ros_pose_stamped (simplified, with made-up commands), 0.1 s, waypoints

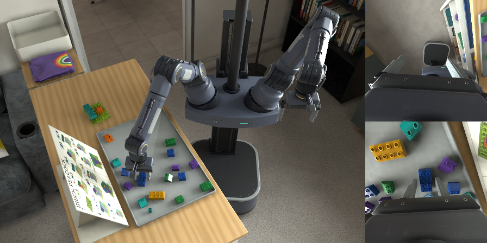R 519 -391 32, 0 0 -100, 1 -100 0, 48. L 387 219 309, 0 0 -100, 0 -100 0, 110. Base. Camera 1352 -136 1348, -66 -6 -75, -7 100 -1
right_pose: {position: {x: 0.5192, y: -0.3906, z: 0.0317}, orientation: {x: 1.000, y: 0.005, z: 0.002, w: 0.001}}
right_gripper: {position: 0.0484}
left_pose: {position: {x: 0.3873, y: 0.2191, z: 0.3094}, orientation: {x: -1.000, y: 0.000, z: 0.001, w: 0.000}}
left_gripper: {position: 0.1100}
base: {forward: 0.0000, left: 0.0000, turn_left: 0.000}

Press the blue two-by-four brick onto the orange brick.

right_pose: {position: {x: 0.5190, y: -0.3909, z: 0.0281}, orientation: {x: 1.000, y: 0.005, z: 0.002, w: 0.001}}
left_pose: {position: {x: 0.3871, y: 0.2182, z: 0.3096}, orientation: {x: -1.000, y: 0.000, z: 0.000, w: 0.000}}
base: {forward: 0.0002, left: 0.0000, turn_left: 0.001}
